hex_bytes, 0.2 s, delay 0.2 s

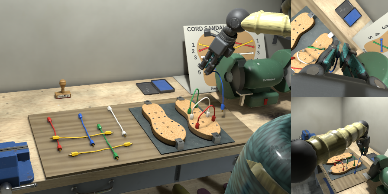R 292 614 1493, -32 92 25, 61 0 79, 13. Camera 1652, 4 46 89, 100 -8 0

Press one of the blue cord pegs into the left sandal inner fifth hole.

84276C7F58BD74B5AEFFF
